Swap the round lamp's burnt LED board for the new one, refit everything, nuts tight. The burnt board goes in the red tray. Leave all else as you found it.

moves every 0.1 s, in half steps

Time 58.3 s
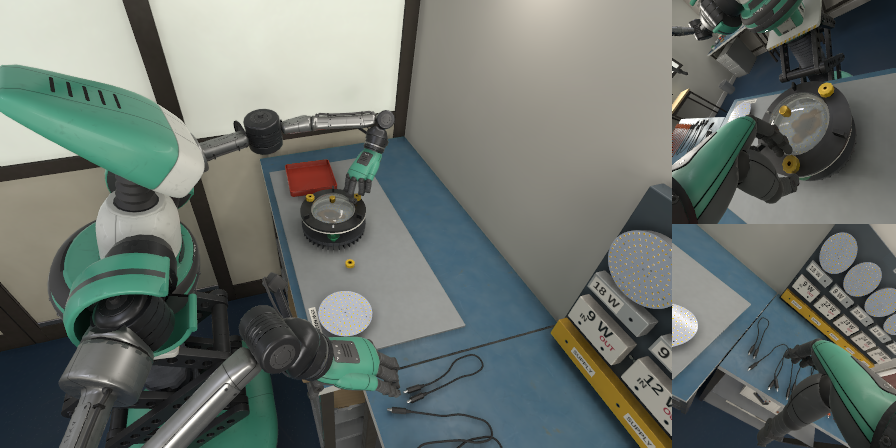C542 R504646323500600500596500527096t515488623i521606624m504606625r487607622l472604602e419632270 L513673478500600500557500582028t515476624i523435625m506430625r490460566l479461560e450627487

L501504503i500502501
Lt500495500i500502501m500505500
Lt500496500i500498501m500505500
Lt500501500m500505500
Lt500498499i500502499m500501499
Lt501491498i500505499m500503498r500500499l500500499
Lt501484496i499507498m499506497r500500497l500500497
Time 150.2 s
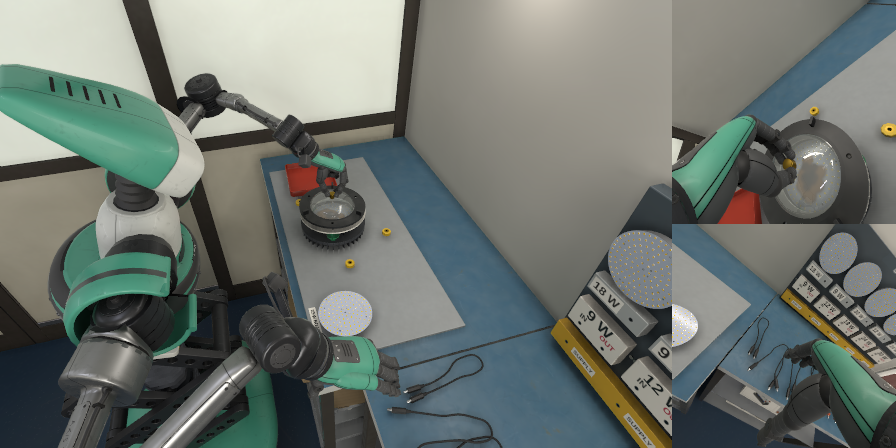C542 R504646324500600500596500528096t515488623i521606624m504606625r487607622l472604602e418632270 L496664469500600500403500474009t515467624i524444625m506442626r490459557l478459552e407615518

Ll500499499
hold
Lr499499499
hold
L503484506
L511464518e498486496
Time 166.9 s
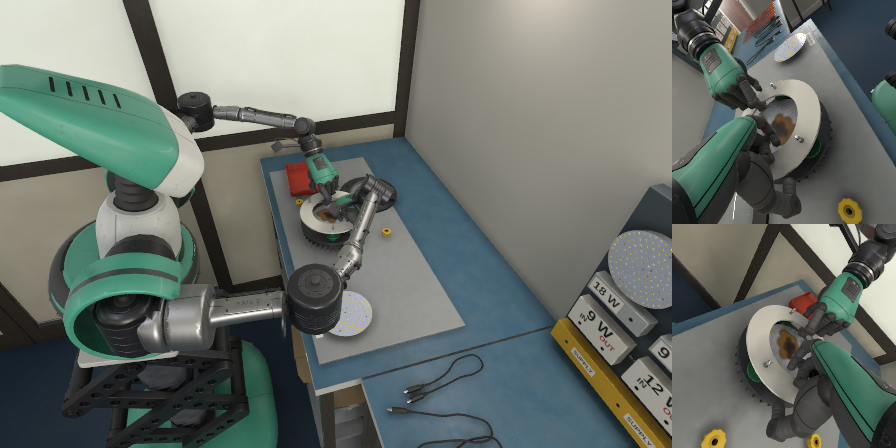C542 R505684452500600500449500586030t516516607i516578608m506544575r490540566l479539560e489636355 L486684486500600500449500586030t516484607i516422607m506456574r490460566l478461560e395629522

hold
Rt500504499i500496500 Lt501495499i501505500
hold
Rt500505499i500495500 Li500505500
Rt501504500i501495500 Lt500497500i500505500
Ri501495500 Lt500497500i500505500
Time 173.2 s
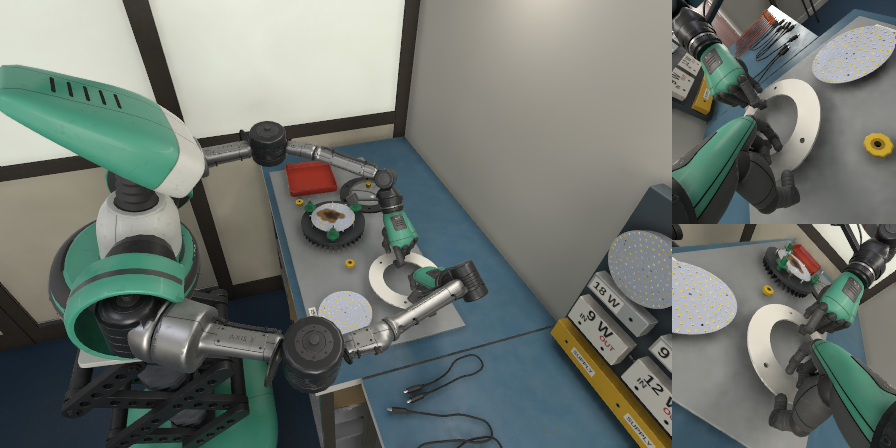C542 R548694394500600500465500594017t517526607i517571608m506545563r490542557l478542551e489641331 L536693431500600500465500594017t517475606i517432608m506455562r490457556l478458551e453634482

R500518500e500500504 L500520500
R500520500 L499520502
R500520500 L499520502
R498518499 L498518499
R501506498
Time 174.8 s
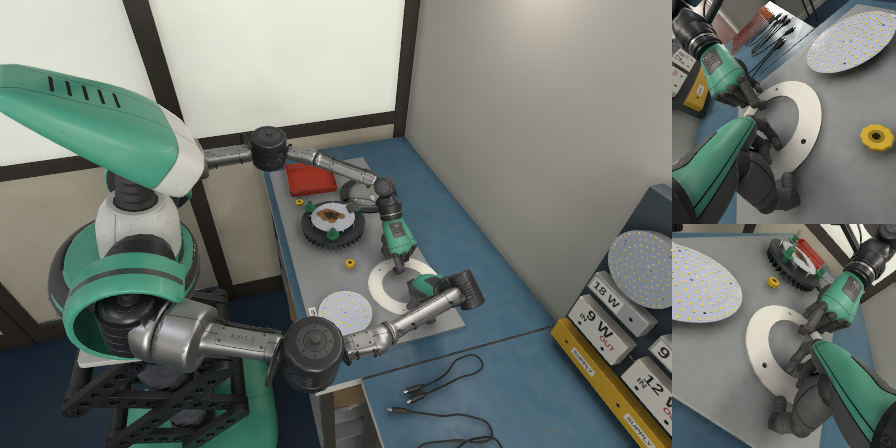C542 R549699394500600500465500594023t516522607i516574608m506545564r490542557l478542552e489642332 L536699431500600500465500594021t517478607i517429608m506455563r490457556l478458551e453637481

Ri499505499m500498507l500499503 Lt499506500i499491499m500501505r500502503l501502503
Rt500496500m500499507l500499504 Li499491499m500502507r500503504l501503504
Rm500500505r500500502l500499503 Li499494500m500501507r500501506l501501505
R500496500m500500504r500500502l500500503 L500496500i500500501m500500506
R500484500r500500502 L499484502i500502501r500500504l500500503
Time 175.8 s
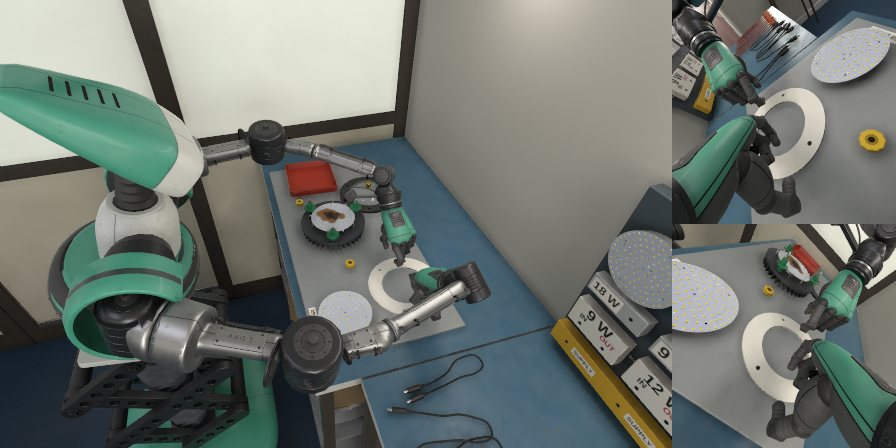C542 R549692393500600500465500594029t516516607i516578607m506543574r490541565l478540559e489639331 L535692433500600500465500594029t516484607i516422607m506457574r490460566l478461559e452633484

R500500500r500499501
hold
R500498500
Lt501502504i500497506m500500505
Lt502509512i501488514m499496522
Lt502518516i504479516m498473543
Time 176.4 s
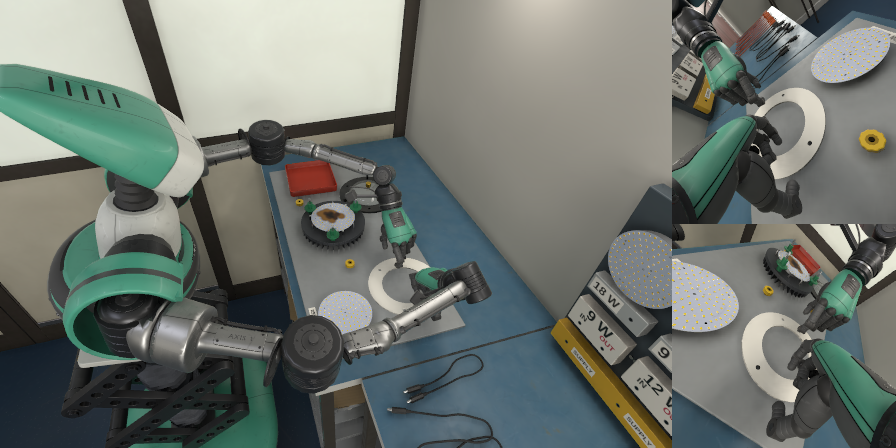C542 R549692393500600500465500594029t516516607i516578607m506543574r490540566l478539559e489639331 L535692433500600500465500594035t517487612i516417615m506457582r490460566l478461560e452633484

Lt497524511i506479510m500448544
Lt498519504i506487502m501445526
Lt499509500i504495499m502465506
Lt500504500m501483500
hold
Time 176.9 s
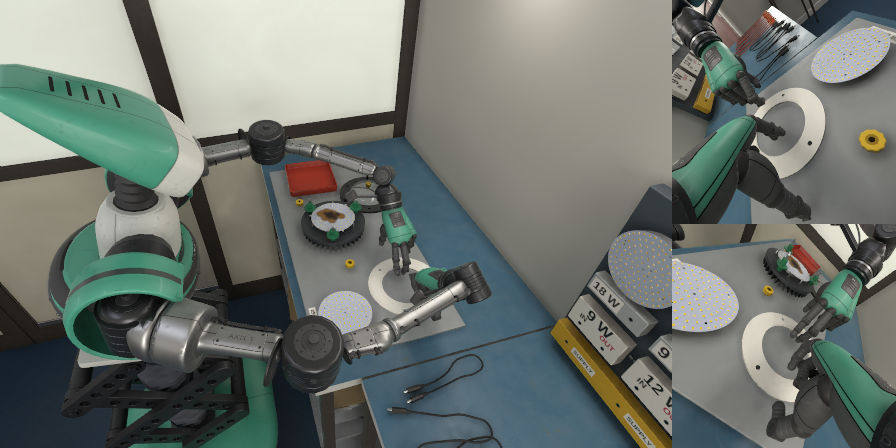C542 R549692393500600500465500594029t516516607i516578607m506543574r490540566l478539559e489639331 L535692433500600500465500594096t516511623i523398626m506397625r490460566l478461560e452633484

Li501496499
R498486499 L500486500t500489502i501503500m500509500
R497464498 L499464502t500486501i501509500m500512500
R488450484500506500500 L499446502t500486501i500509500m500511500
R471452462500514500500e483478423 L498436499t500490500i500506499m500511500e499466502
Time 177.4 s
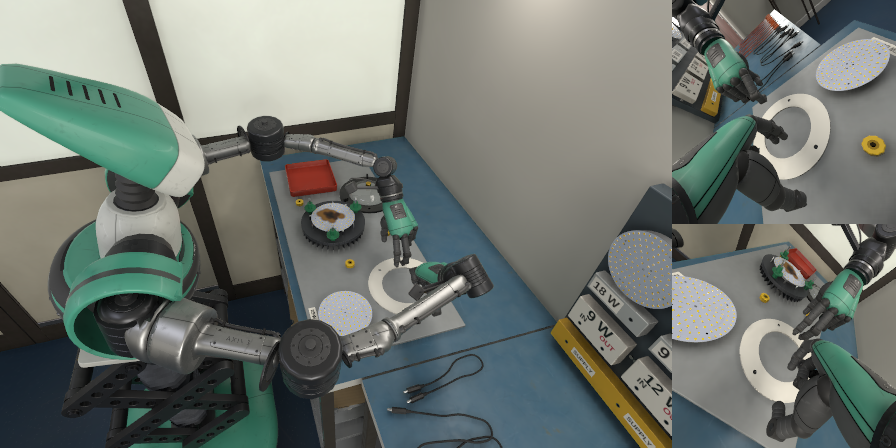C542 R548685390500600500468500595029t516516607i516578607m506543574r490540566l478539559e489637327 L535684433500600500465500594076t516497625i524408626m506406626r490460566l478461560e452631484

R452458440500522500500 L498432499t499489500i500507499m500512500e497462501
R437466422502528501500 L496432500t500488500i500510500m500512500e496466502
R431470411502532501500 L488442505500488500500t500489500i500510500m500512500e482468522
R430472410501534503500 L471460513500468500500t500490500i500511500m500512500e464462551
R429470412501532503500 L452478523500446500500t500491500i500511500m500507500
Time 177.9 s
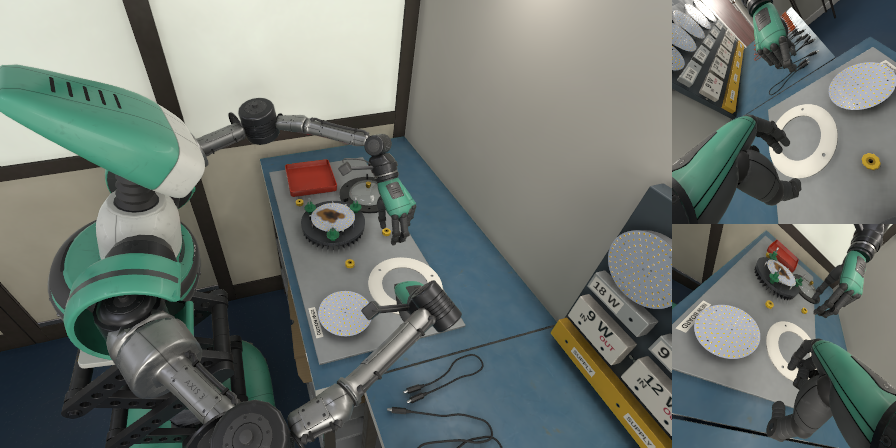C542 R533677371501600500492500600029t516516607i516578607m506543574r490540566l478539559e473633295 L533670434500600500455500589046t515483625i524420626m506424626r490460566l478461560e448621490

R429472412499532502500 L434492529500430500500t500498500i500505500m500506500
R431472411499532502500 L426498531500422500500t500497500i500506500
R433472412502532501500 L426498528498422499500t500497499i500503499m500503499e421422540
R435472413502532501500 L427498527498422499500t500499499
R435472413499532502500 L427500527500422500500t500499500i500501500
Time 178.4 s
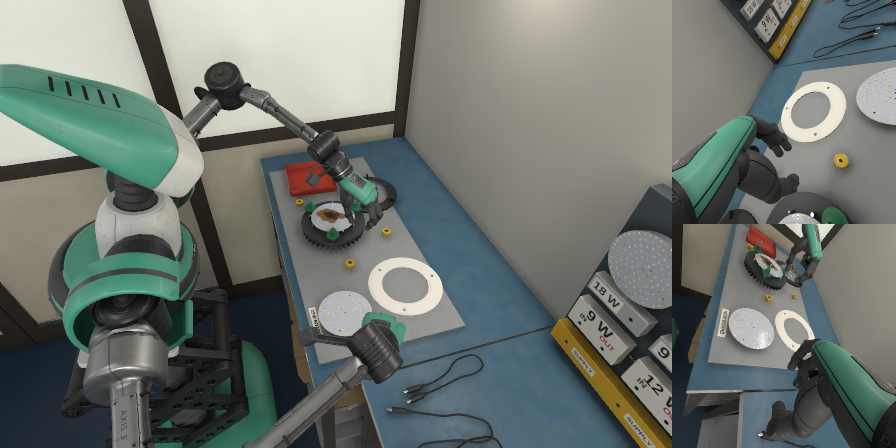C542 R513668345501600501525499597029t516516607i516578607m506543574r490540566l478539559e444630275 L512668443501600500406501533032t515477624i524429625m506430625r490460566l478461560e427603504

R434474415499530502500 L428502528501422503500e457466510
R436474416499530502500 L430500529501422503500e470488512
R440474421499528502500e393506489 L438504526500430500500m500499501e483494506
R452478435499524502500 L457510519502452501500
R468486456499516502500 L475516511502472501500
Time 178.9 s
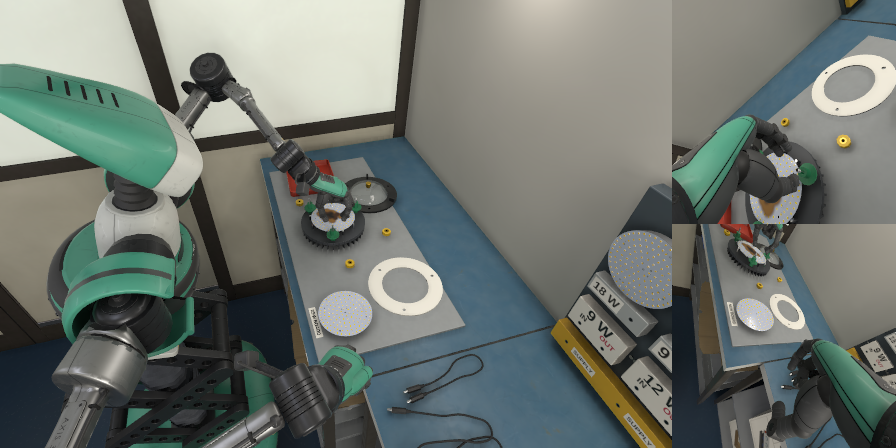C542 R497662326501600500549500587029t516516607i516578607m506543574r490540566l478539559e415631270 L497670449501600499403501477032t515477625i524430626m506429626r490460566l478461560e419598507

R487494479
L499504502
hold
R500500500
L498506499
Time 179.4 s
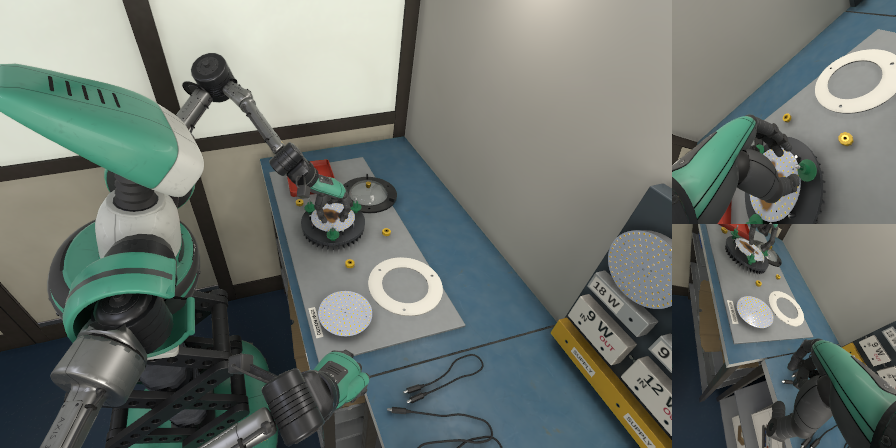C542 R496662324500600500550500587029t516516607i516578607m506543574r490540566l478539559e412631270 L496671449501600500403501474032t515477625i524430626m506429626r490460566l478461560e419598506

L498522496
L498536496
L499536497
L499532497
L498528499
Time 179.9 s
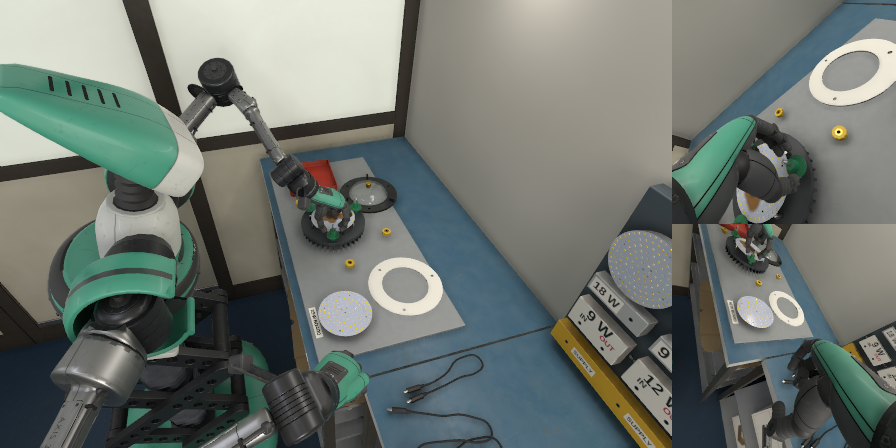C542 R496662324500600500550500587029t516516607i516578607m506543574r490540566l478539559e412631270 L496680449500600500403500474032t515477625i524430626m506429626r490460566l478461560e422601506

L498522499
L500510500
L500502500
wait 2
Lt500495500i500505500m500505500
Li500506500m500506500
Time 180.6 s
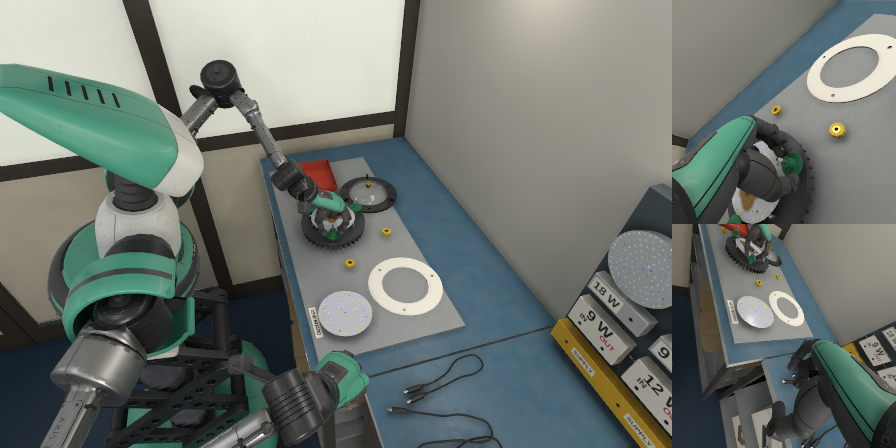C542 R496662324500600500550500587029t516516607i516578607m506543574r490540566l478539559e412631270 L496682449500600500403500474027t515474625i524432626m506432626r490460566l478461560e423602506

Lt500495500i500506500m500506500
Lt500495500i500506500m500506500
Lt500496500i500506500m500506500
Lt500496500i500506500m500506500
Lt500495500i500506500m500506500
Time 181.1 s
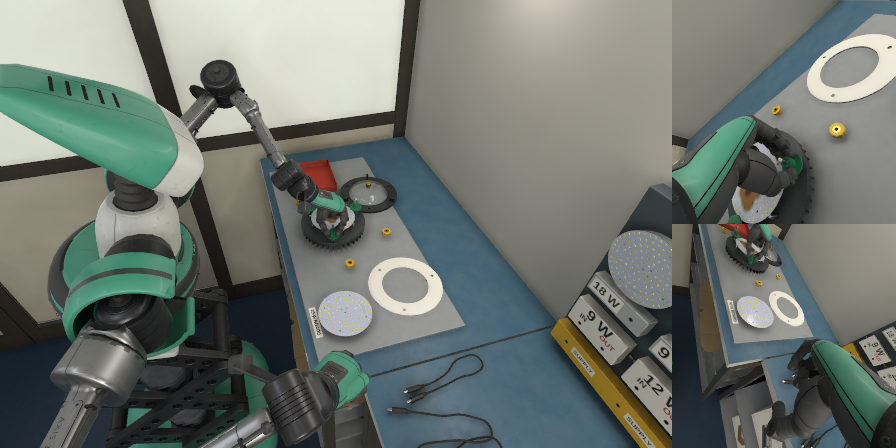C542 R496662324500600500550500587029t516516607i516578607m506543574r490540566l478539559e412631270 L496682449500600500403500474011t515468625i524441626m506441626r490460566l478461560e423602506

Lt500495500i500506500m500506500
Lt500499499i500502499m500502499
Lt500494498i499504498m500503498r500500499l501500499
Lt501488496i498506497m500506496r500500497l501500498
Lt501484495i498508497m500508496l501500497
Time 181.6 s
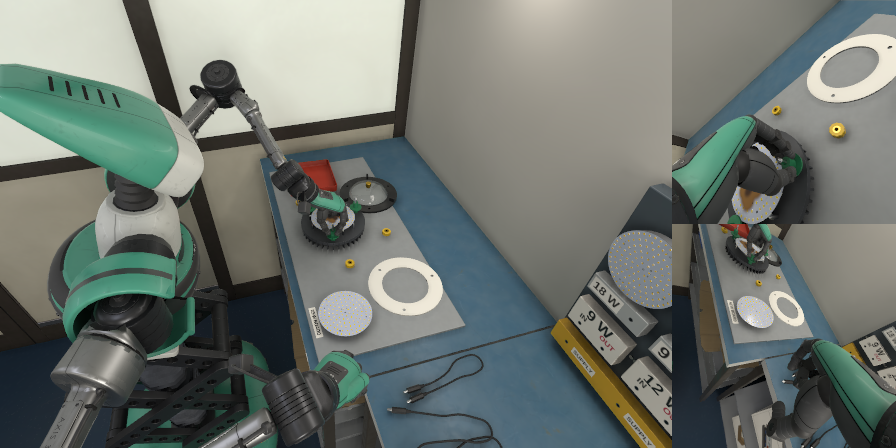C542 R496662324500600500550500587029t516516607i516578607m506543574r490540566l478539559e412631270 L496682449500600500403500474007t515465624i524444625m506443625r490460564l479461558e423602506

Lr500500497
L500492500r500500497l500500498
L500488500r500500497l500500498
L500484500m499508496r500500497l500500498
L500486500t502485495r500500497l501499498
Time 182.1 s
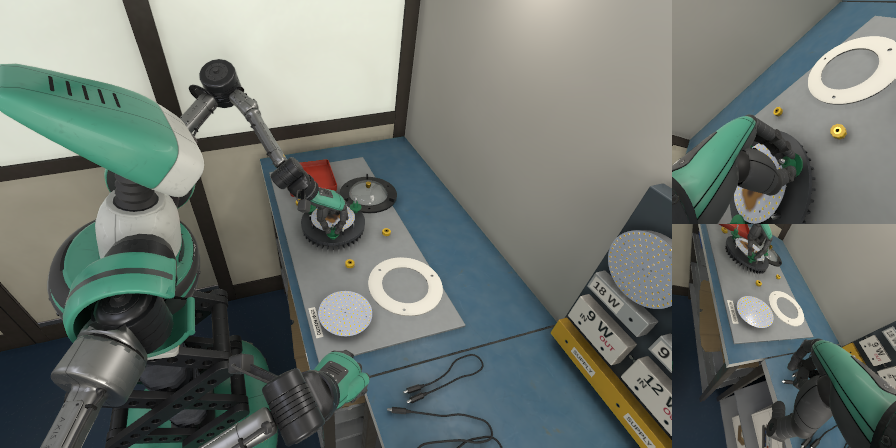C542 R496662324500600500550500587029t516516607i516578607m506543574r490540566l478539559e412631270 L496681449500600500403500474006t515465624i524444625m507443625r490460560l479460555e423602506

hold
Lr500499498l500499498
L500494500
hold
Lt501485495r499499499l500499498
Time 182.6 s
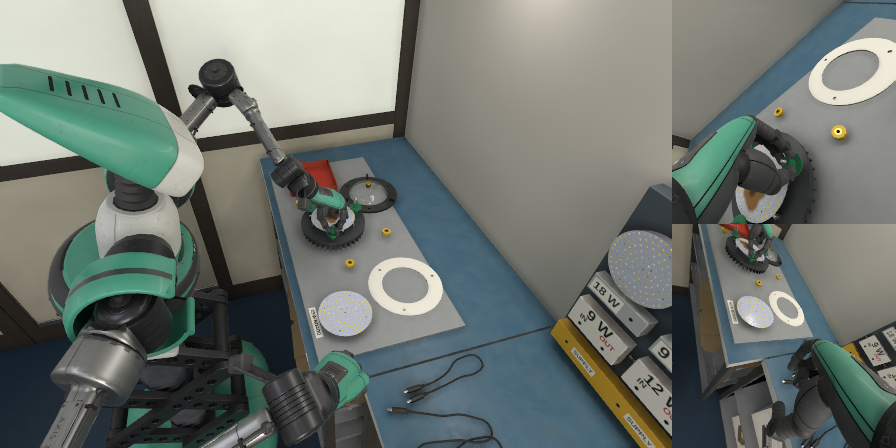C542 R496662324500600500550500587029t516516607i516578607m506543574r490540566l478539559e412631270 L496679449500600500403500474006t516465624i524444625m506444625r490459557l479459552e422602506

L498490499
L498474499t501487495m500506497r500499499
L500458500r500499499
L500450500
L498450499t500488496i499507498m499506497r500499499
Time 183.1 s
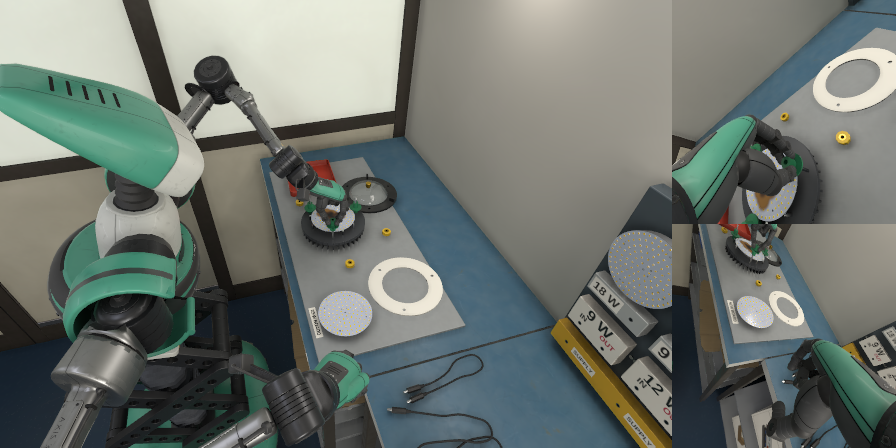C542 R496662324500600500550500587029t516516607i516578607m506543574r490540566l478539559e412631270 L496671449501600500403500474006t516465624i524444625m507443625r490458556l478458551e420600507

L497450494
L492458479
L480472451e513472473
L472492428e529470462
L470506417e542474453
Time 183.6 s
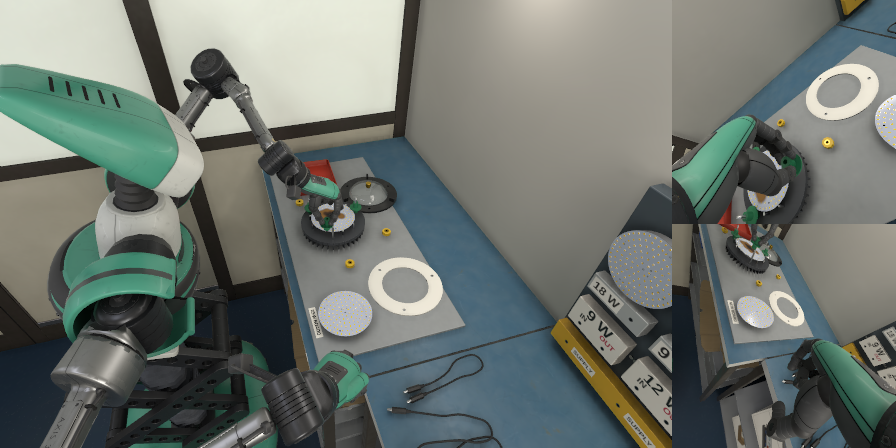C542 R496662324500600499550500587029t516516607i516578607m506543574r490540566l478539559e412631270 L491664437501600500403501474006t515465624i524444626m506443625r490457556l478458550e422594502

L472514426e541480454
L482516452
L489518475
L494520490
L497522494
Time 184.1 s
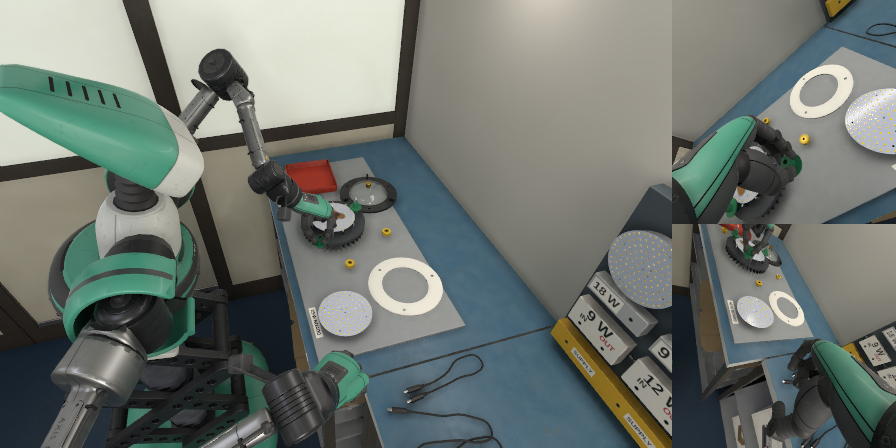C542 R496662324500600500550500587029t516516607i516578607m506543574r490540566l478539559e412631270 L488669427500600500403500474006t515465624i524444626m506443625r490457556l478458550e429592494

L499522495
L498522496
L498522499
L499522502
L499522502
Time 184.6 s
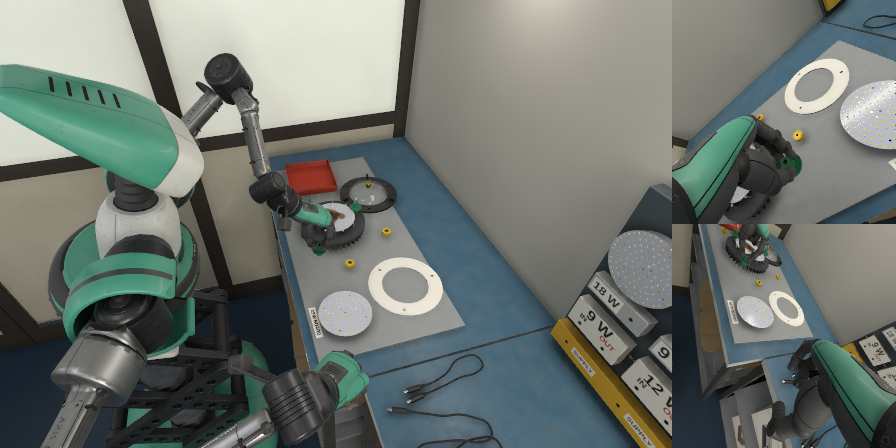C542 R496662324500600500550500587029t516516607i516578607m506543574r490540566l478539559e412631270 L487675427500600500403500474006t515465624i524444626m506443625r490457556l478458550e432594494

L500522500e508504493
L500522500
L500522500
L500522500
L500522500
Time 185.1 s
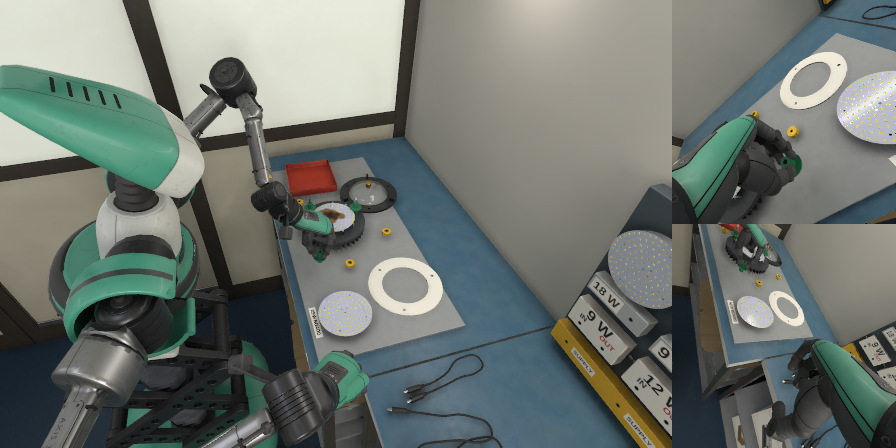C542 R496662324500600500550500587029t516516607i516578607m506543574r490540566l478539559e412631270 L487681427500600500403500474006t515465624i524444626m506443625r490457556l478458550e435596492

L500522500
L500522500
L500522500
L500520500
L498522499e510504492
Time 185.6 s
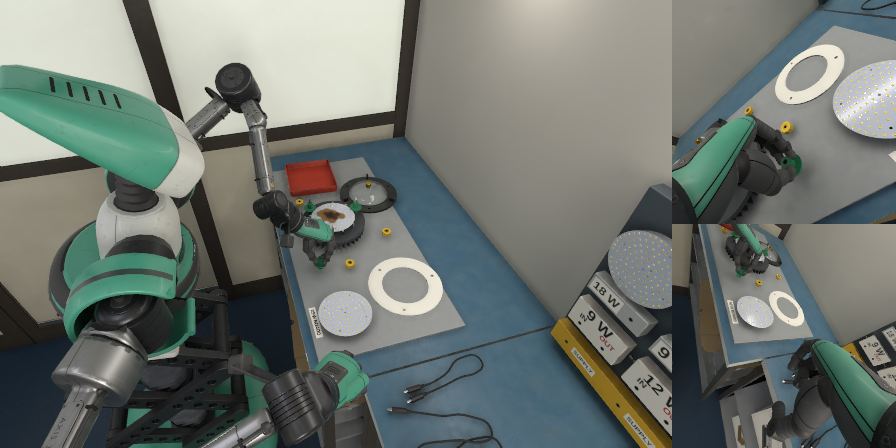C542 R496662324500600500550500587029t516516607i516578607m506543574r490540566l478539559e412631270 L487688427500600500403500474006t515465624i524444626m506443625r490457556l478458550e438599492

L500518500
L500510500
hold
hold
Lt501493498i499504498m500503499
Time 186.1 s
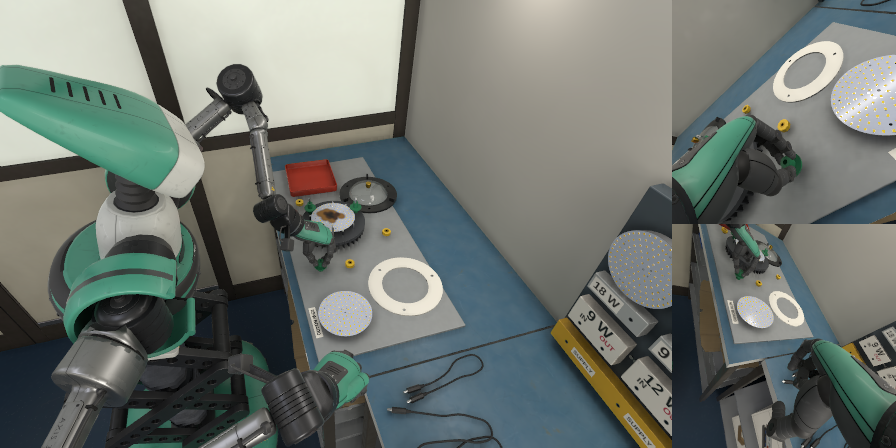C542 R496662324500600500550500587029t516516607i516578607m506543574r490540566l478539559e412631270 L487690427500600500403500474006t515465624i524445626m506443625r490457556l478458550e439600491

Lt500499500i500501500m500501500
Lt500501500i500499500m500499500
Lt500501500i500498500m500498500
Lt500502500i500498500m500498500
Lt500502500i500497500m500497500
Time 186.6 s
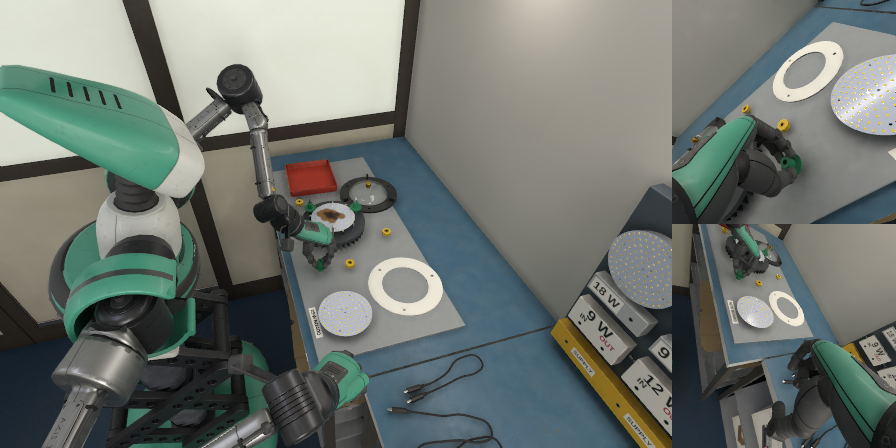C542 R496662324500600500550500587029t516516607i516578607m506543574r490540566l478539559e412631270 L487690427500600500403500474010t515467624i525442626m506441625r490457556l478458550e439600491

Lt500507500i500490500m500492500r500502502l500501502
Lt500510500i499488500m500489500r500501504l500501503
Lt500507500r500503505l501502506
Lr500501506l500501504
hold
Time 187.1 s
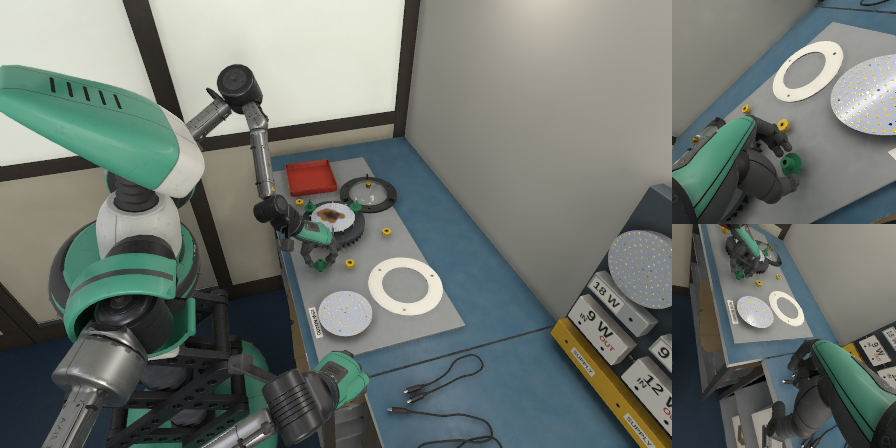C542 R496662324500600500550500587029t516516607i516578607m506543574r490540566l478539559e412631270 L487690427500600500403500474032t515476624i524430626m506430625r490460562l478460556e439600491

Lr500499503l500500502
L499490502r500500502
L499468502r500500502
L500448500r500500502l500500502
L500436500
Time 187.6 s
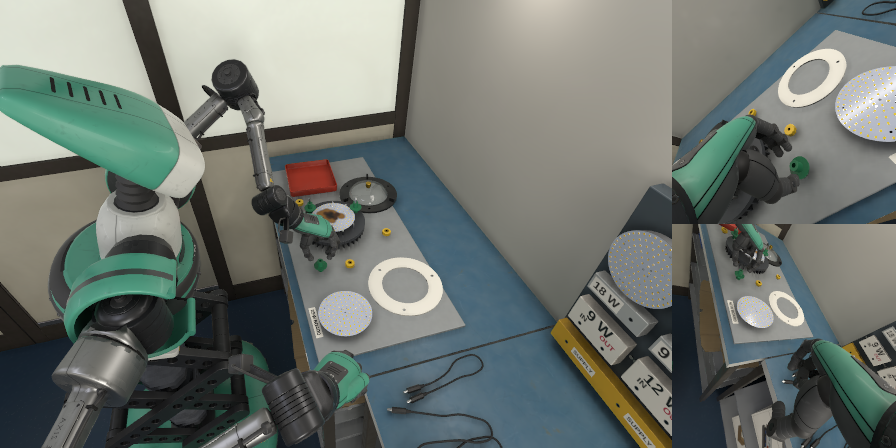C542 R496662324500600500550500587029t516516607i516578607m506543574r490540566l478539559e412631270 L487684427500600500403500474032t515477624i524430626m506430625r490460565l478460558e436597492

L502432504e469470510
L506436513l501501501e467476513
L516448532e463490527
L531474567e460510541
L546492592e457522549
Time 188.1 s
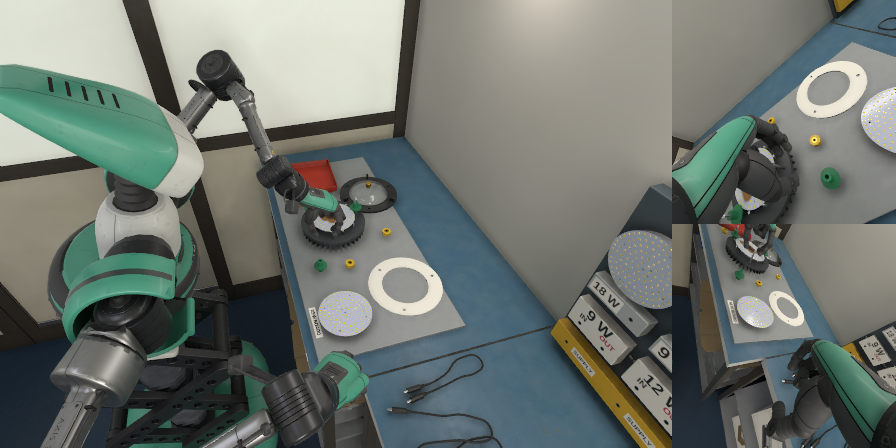C542 R496662324500600500550500587029t516516607i516578607m506543574r490540566l478539559e412631270 L491669434500600500403500474032t515477624i524430626m506430625r490460566l479461560e426594499

L551500604e458528547
L550500605
L550498605
L549500603
L550500601e481540528
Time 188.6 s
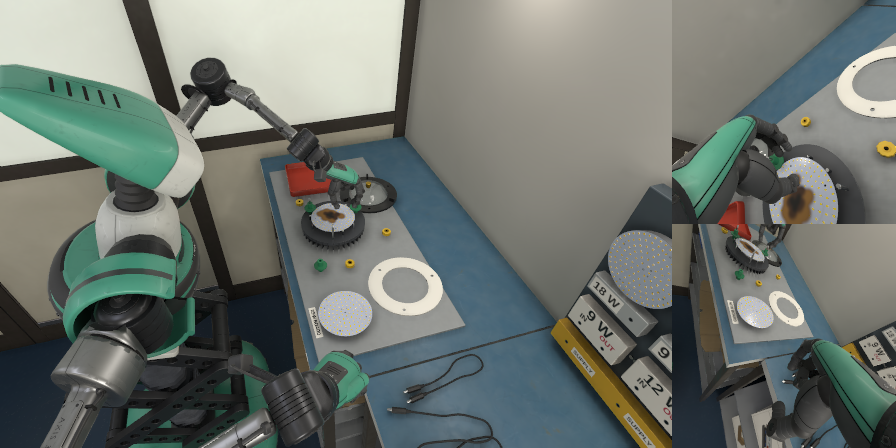C542 R496662324500600500550500587029t516516607i516578607m506543574r490540566l478539559e412631270 L506669465500600500403500474032t515477624i524430626m506430625r490460566l479461560e416602510

L546504592
L533512570
L520516542502500501500
L507510516
L501502503
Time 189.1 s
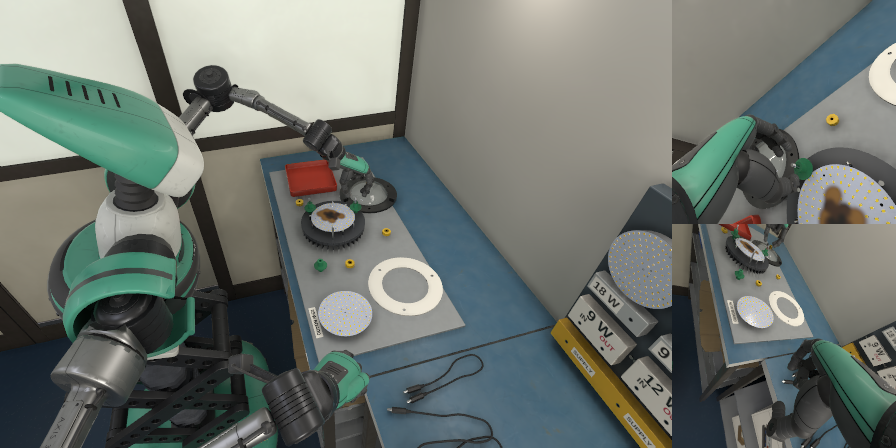C542 R496662324500600500550500587029t516516607i516578607m506543574r490540566l478539559e412631270 L513672478500600500403500474032t515477624i524430626m506430625r490460566l479461560e415608513

hold
hold
hold
L503514499
L504530500
L502534501
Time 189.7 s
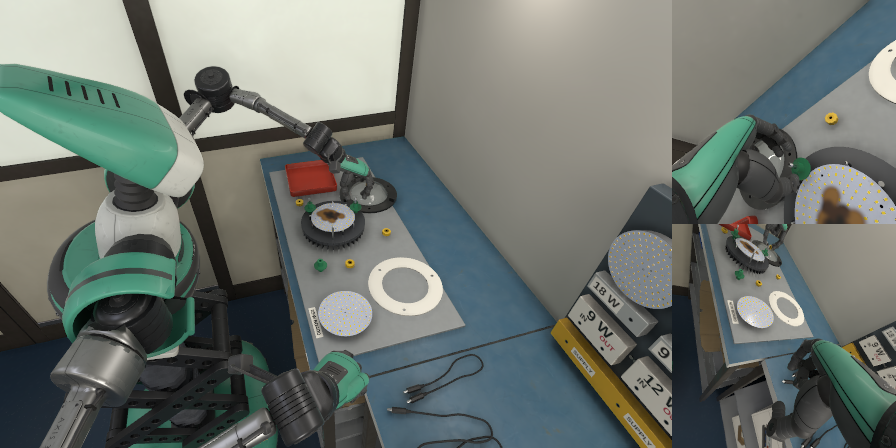C542 R496662324500600500550500587029t516516607i516578607m506543574r490540566l478539559e412631270 L513674478500600500403500474032t515477624i524430626m506430625r490460566l479461560e416609513

L499530502
L499526502e500522507
L500522500e504522505
L500514500e502516504
L501504498e498506503
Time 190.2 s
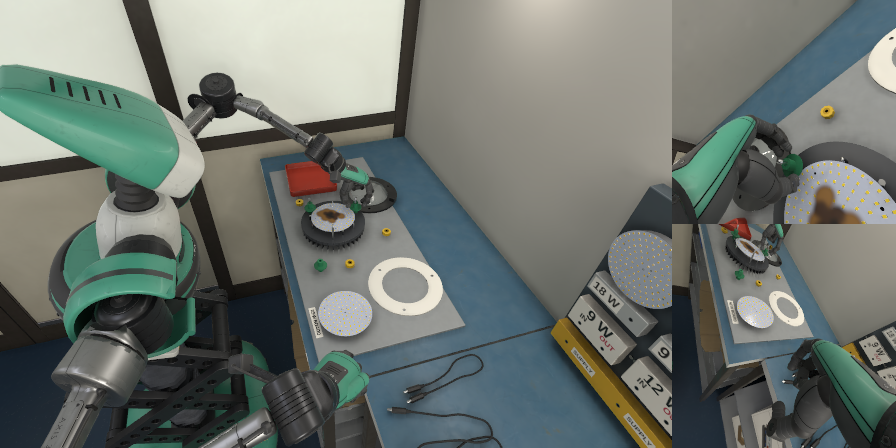C542 R496662324500600500550500587029t516516607i516578607m506543574r490540566l478539559e412631270 L513682479500600500403500474032t515477624i524430626m506430625r490460566l479461560e417614514

hold
hold
Lt500497500i500504500m500503500
Lt500495500i500506500m500505500
Li500506500m501505500
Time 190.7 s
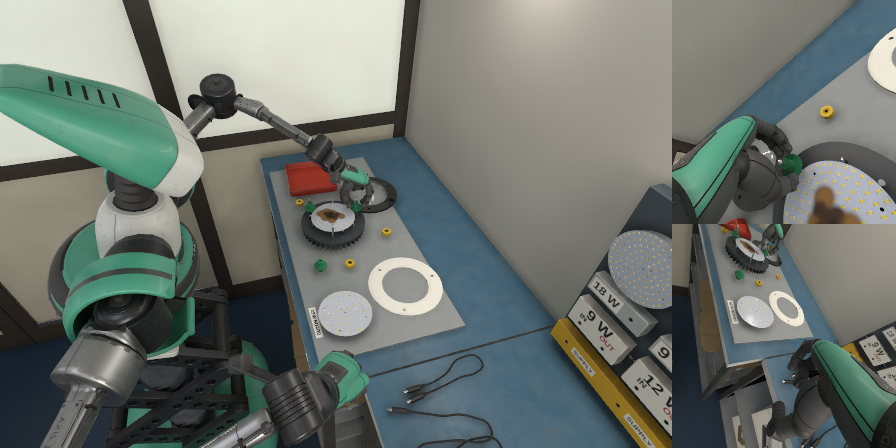C542 R496662324500600500550500587029t516516607i516578607m506543574r490540566l478539559e412631270 L513682479500600500403500474029t515475624i524432626m506431625r490460566l479461560e417614514

Lt500496500i500506500m501505500
Lt500496500i500506500m500505500
Lt500496500i500506500m500505500
Lt500496500i500506500m500505500
Lt500496500i500507500m500505500
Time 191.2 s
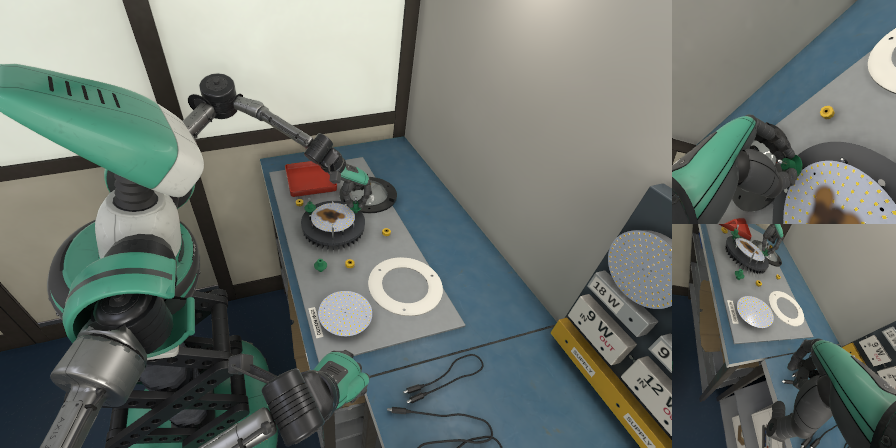C542 R496662324500600500550500587029t516516607i516578607m506543574r490540566l478539559e412631270 L513682478500600500403500474012t515469624i524442626m507440625r490460566l479461560e417614514

Lt500501500i500507500m500505500
Lt500501500
Lt500493498i499503498m500503498r500500499l500500499
Lt501487497i498506497m499505497r500500497l500500498
Lt501482495i498507496m499507496l501500497
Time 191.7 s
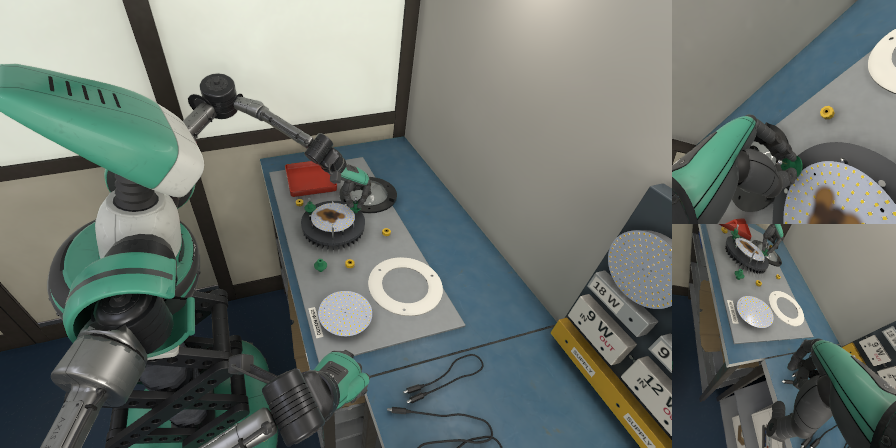C542 R496662324500600500550500587029t516516607i516578607m506543574r490540566l478539559e412631270 L513682478500600500403500474007t515467624i524447626m506443625r490460565l479461559e417614514

L499494502t502484495r500500497
L499490502t502484495i498509497m500508497r500500497l501499497
L500486500m500508496
L500482500t501485495r500500497l500500498
Li497509496m499509496r500500497l500500498
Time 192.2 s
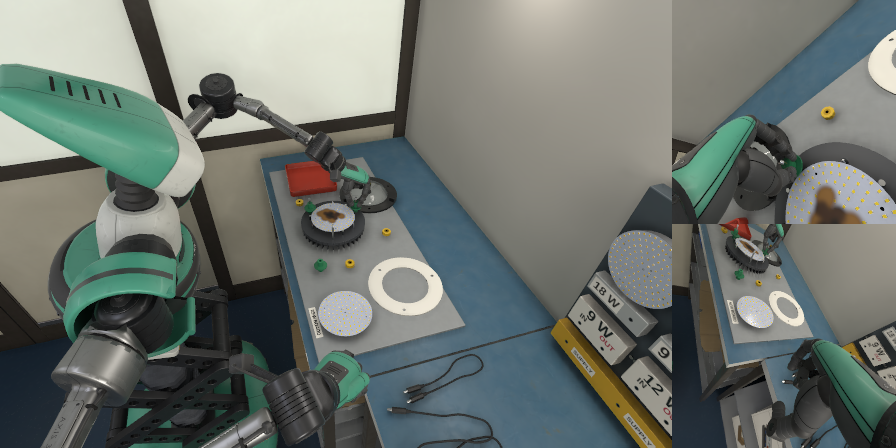C542 R497662324500600500550500587029t516516607i516578607m506543574r490540566l478539559e412631270 L513681479499600500403500474006t515466624i524447626m506443626r491460561l479460555e417613514

hold
L500492500r499499497l500499498
L500492500
L500492500498496499500
L498492499498480499500m500508496r500499499l500499499
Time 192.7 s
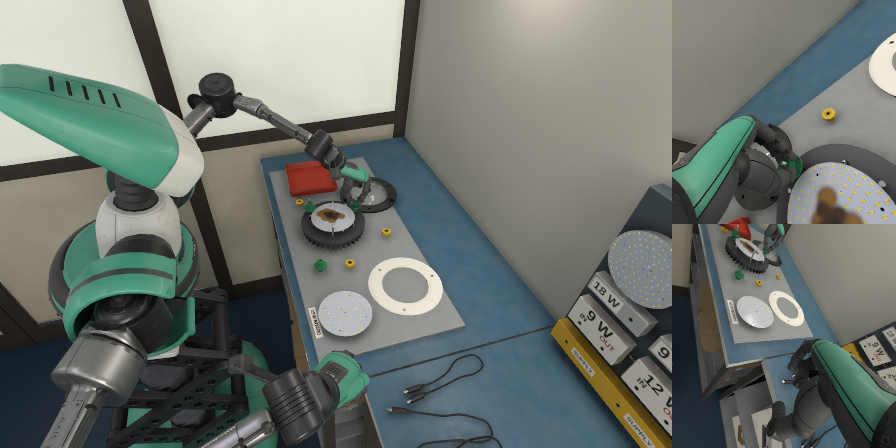C542 R496662324500600500550500587029t516516607i516578607m506543574r490540566l478539559e412631270 L513679479500600500404500474006t515466624i523447626m506444626r490459557l479460552e417613514

L497492501501458498500e524482482
L498492499503432499500e543476470
L499490497502412501500r500499499l500499499e559478458
L499488497500404500500e571484446
L499488497500402500500e572488440
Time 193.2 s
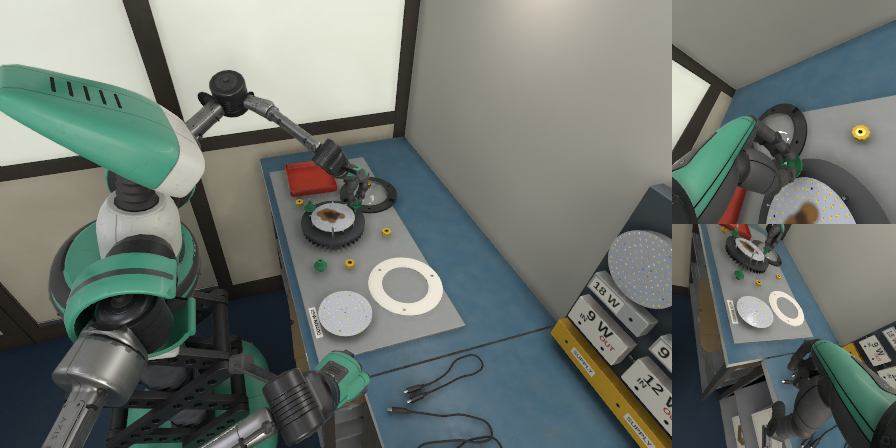C542 R497662324500600499550500587029t516516607i516578607m506543574r490540566l478539559e412631270 L513678479500600500440500420006t515466624i523447626m506443626r490458556l478458551e429609505

L502488497500402500500e570494436
L502486497503402499500e565502436
L502490497502402501500e561514436
L502490497500404500500e553520441
L501490498500422500500
